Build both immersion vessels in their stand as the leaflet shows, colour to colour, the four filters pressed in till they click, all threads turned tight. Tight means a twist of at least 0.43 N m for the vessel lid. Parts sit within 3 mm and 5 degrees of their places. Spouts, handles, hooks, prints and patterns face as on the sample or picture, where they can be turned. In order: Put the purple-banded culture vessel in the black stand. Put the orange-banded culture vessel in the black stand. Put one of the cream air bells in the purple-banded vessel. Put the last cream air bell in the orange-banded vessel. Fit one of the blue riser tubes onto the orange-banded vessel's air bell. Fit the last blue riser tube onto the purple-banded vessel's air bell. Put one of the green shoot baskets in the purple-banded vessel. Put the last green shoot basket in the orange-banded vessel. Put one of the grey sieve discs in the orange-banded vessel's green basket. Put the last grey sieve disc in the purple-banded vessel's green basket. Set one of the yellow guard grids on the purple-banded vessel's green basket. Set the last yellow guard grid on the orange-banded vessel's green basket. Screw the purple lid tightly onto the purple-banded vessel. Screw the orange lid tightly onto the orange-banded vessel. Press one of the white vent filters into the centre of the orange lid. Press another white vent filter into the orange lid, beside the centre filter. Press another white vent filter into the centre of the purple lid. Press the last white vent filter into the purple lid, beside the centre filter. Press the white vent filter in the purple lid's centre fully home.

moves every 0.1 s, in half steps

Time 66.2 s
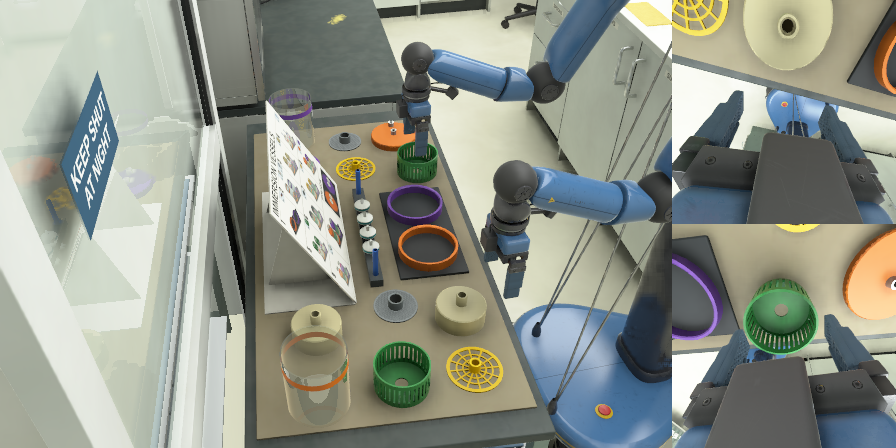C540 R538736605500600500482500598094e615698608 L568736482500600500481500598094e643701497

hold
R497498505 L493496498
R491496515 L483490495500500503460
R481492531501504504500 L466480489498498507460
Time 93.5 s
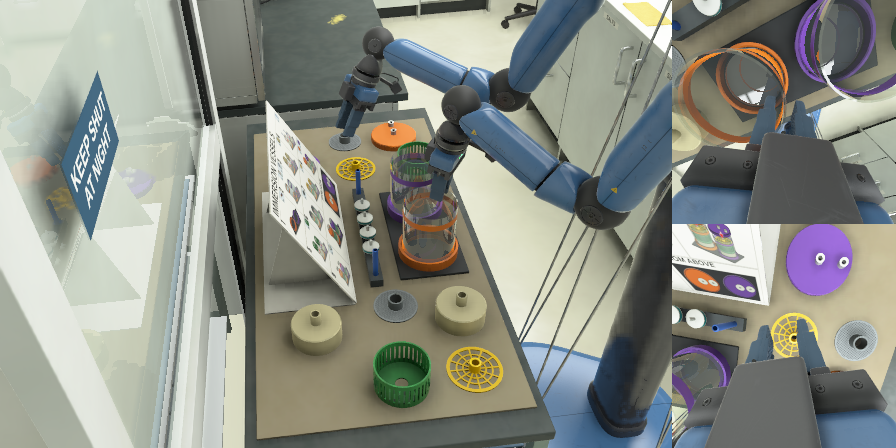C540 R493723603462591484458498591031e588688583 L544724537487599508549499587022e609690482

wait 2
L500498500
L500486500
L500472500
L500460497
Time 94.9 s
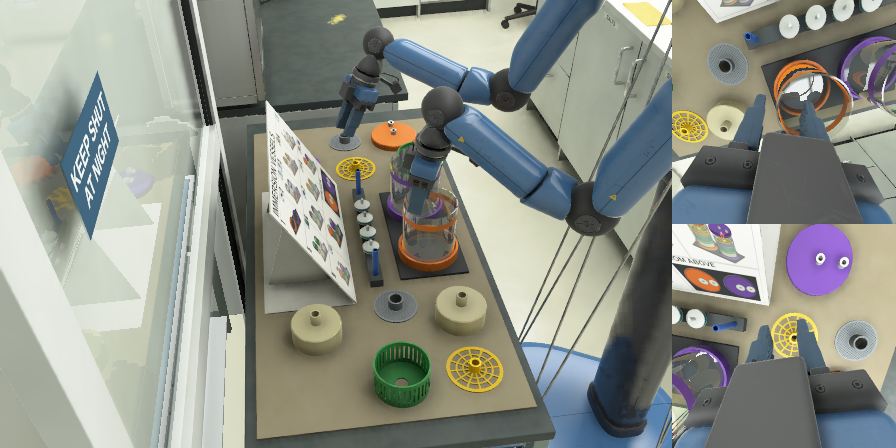C540 R493723603462591484458498591031e588688583 L528712511486599507535498594044e602689477

L432508418497486500500
L429510421496486498500
L429512421498486497500
L427516425499486498500
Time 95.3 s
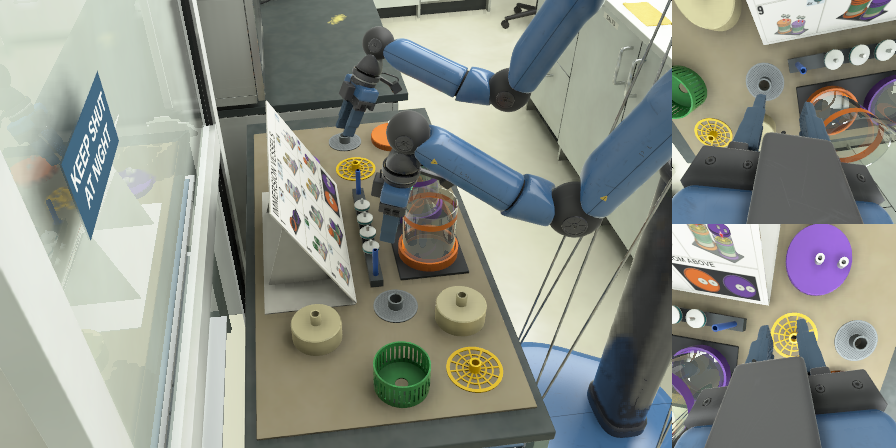C540 R493723603462591484458498591031e588688583 L512714493487599504524499597044e592686473

L424522427499486498500
L421526433497484500500
L420528438498484501500
L420534441500484500500
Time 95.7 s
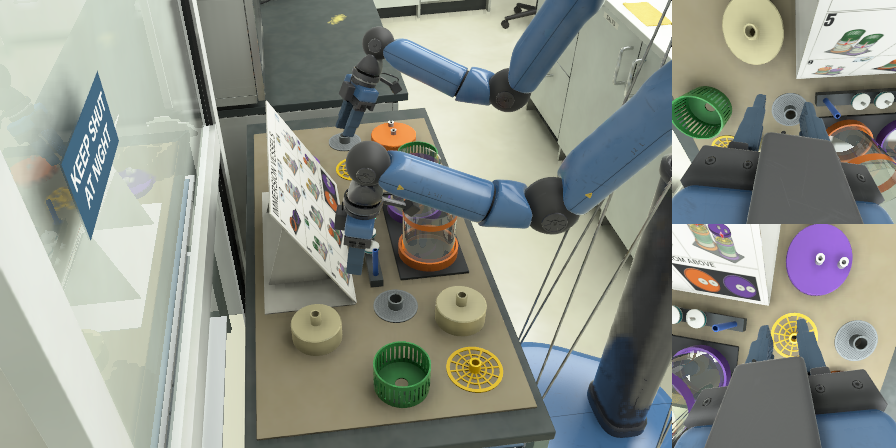C540 R493723603462591484458498591031e588688583 L495720478488599502513499599044e580679468

L421540446500484500500
L428548455498484501500
L440552466498486501500
L462544482498490501500
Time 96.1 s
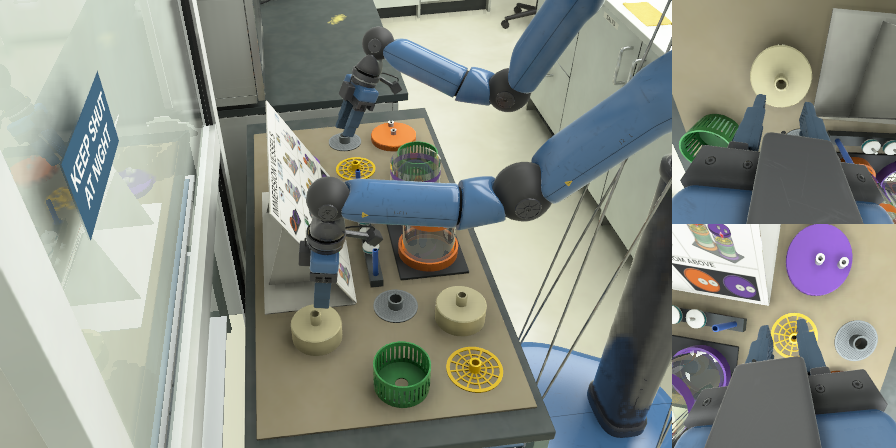C540 R493723603462591485458498591031e588688583 L479731467489599501501500600044e565667465

L484530492
L496516501
L500504503
hold
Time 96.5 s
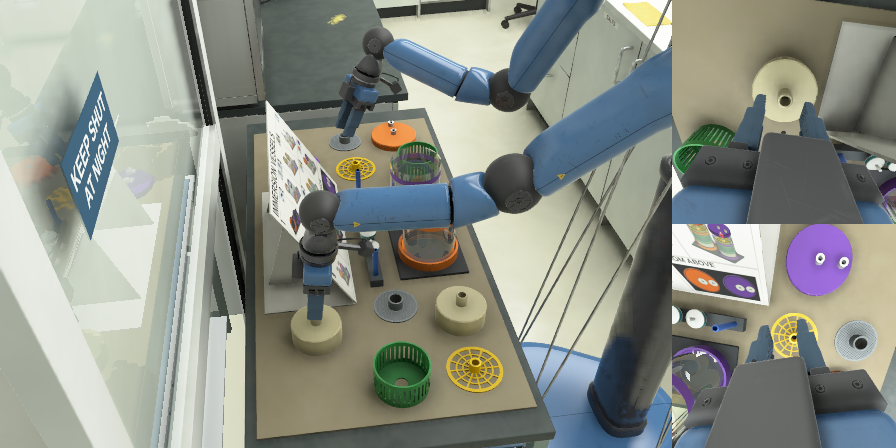C540 R493723603462591484458498591031e588688583 L477735466488599500499500600044e563664465

hold
L500508503
L498518504
L500522503
